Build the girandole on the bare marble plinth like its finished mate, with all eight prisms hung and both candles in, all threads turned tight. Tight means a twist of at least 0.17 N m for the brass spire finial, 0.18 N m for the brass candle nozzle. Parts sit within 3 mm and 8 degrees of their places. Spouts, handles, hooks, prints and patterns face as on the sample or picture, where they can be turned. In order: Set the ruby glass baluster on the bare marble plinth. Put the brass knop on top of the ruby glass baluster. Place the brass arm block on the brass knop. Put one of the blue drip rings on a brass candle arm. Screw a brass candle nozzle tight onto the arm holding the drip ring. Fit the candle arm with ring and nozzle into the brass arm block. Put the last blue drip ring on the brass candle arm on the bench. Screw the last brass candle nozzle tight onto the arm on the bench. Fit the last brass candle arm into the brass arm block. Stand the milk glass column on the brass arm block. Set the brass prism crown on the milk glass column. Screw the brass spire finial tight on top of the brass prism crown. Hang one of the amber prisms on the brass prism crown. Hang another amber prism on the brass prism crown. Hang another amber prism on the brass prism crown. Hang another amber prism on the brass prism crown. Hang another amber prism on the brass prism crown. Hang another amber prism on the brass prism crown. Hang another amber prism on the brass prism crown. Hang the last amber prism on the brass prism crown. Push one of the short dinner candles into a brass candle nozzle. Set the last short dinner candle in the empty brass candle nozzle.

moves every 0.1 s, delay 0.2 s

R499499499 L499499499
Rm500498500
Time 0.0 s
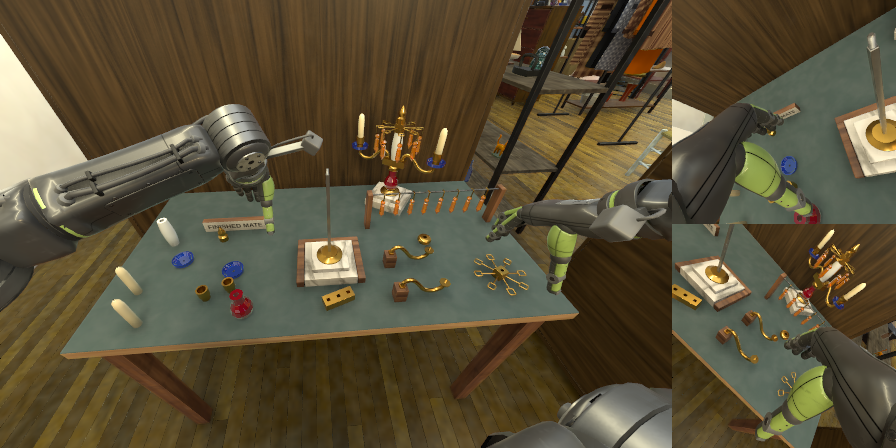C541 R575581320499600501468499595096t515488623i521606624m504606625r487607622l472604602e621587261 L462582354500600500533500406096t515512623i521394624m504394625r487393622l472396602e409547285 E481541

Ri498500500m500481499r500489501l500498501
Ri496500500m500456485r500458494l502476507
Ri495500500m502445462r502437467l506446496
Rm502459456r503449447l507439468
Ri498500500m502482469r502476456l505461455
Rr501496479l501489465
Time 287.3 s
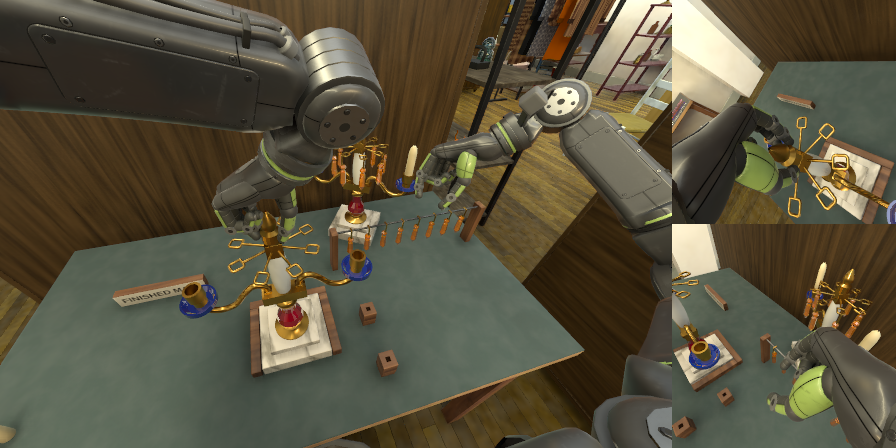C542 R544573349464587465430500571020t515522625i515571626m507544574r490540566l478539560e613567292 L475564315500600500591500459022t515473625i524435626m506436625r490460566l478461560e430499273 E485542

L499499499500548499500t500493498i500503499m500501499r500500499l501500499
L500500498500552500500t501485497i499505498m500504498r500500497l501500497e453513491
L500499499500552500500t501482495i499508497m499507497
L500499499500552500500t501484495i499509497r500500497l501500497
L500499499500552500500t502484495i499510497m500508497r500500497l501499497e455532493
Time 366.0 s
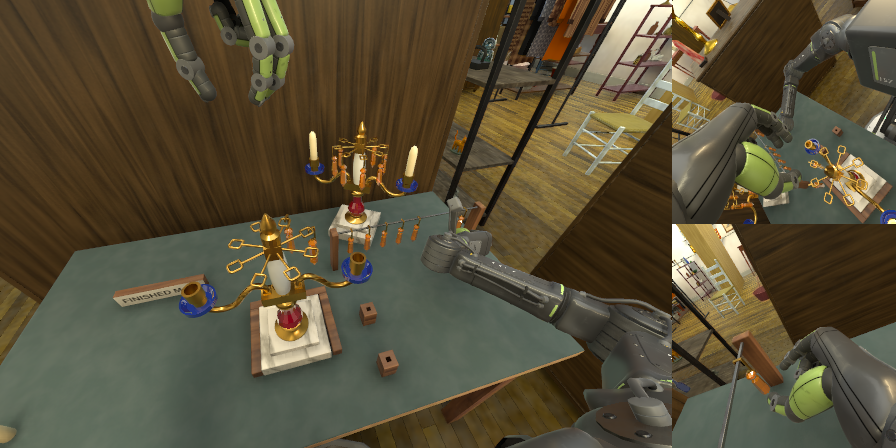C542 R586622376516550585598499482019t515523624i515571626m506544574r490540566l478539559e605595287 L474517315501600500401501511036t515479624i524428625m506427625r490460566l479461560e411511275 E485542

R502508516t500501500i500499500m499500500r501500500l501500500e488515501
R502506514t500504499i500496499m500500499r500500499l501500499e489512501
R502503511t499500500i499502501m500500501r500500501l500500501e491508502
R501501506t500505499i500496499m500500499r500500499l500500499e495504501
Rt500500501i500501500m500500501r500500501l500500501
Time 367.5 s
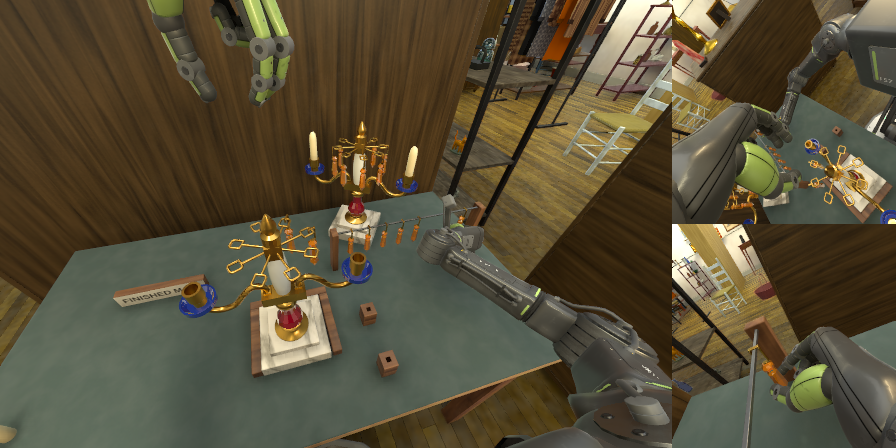C542 R587627386516550585598500482004t515534625i516561626m506543574r490540566l478539560e599602289 L474517315501600500401501511036t515479624i524428625m506427625r490460566l479461560e411511275 E485542

Rm500500497r500500497l501501497
Ri502488496m500500497r500500497l501500497
Rm500500497r500500497
Rm500500497r500500497l500500498
hold
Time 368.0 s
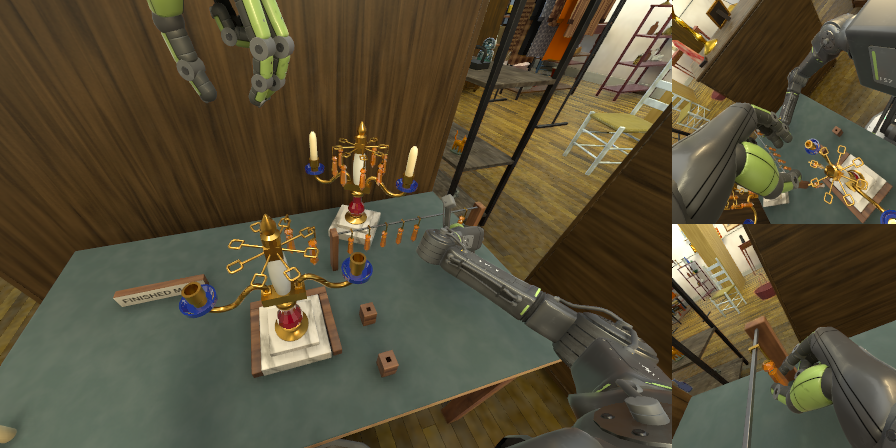C542 R587627386516550585598500482002t515535624i516561625m506544569r490540561l479539556e599602289 L474517315501600500401501511036t515479624i524428625m506427625r490460566l479461560e411511275 E485542

Rm500500497r500500497l500500498
R500494499
R500490498m500500497r500501498l500501498e500502498
R500489495e501504495
R501492491m500501498r499501499l500501499e503504493
R502494489500500500500e504503491
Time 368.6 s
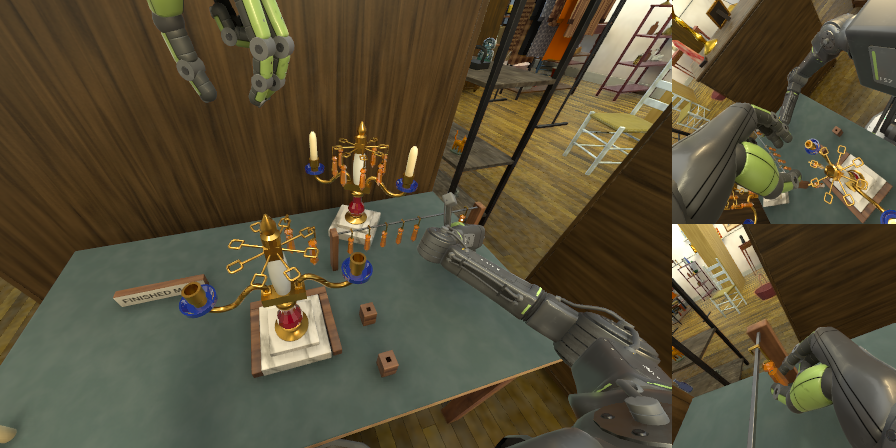C542 R588624385515550585598500482002t515535624i516561625m507544565r491541558l479540553e599602288 L474517315501600500401501511036t515479624i524428625m506427625r490460566l479461560e411511275 E485542

R503497486m500501498r499501499l500501499e505504488
R505497479e507507481
R507497471e508510473
R509497464t502512496r500502499e508513465
R510497459e507514460
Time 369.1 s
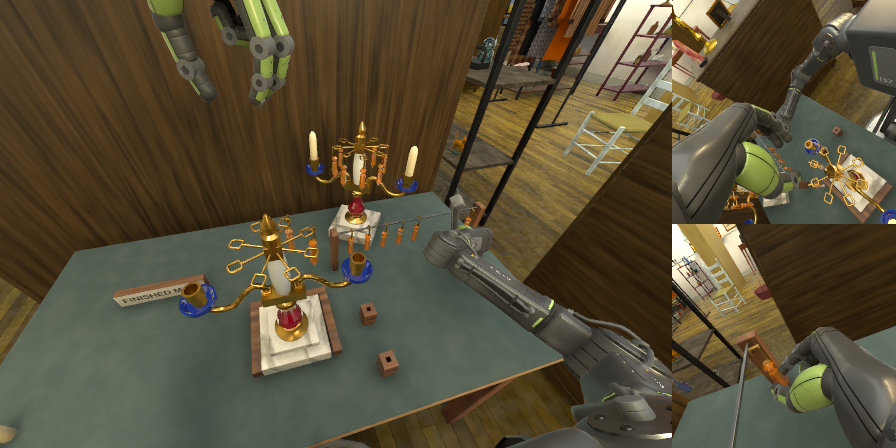C542 R590623377515550585598500483003t515535624i516561625m507545563r490542557l478541551e602605279 L474517315501600500401501511036t515479624i524428625m506427625r490460566l479461560e411511275 E485542

R509498463e505512463
R507498472e502509471
R503499485e500505484
hold
hold
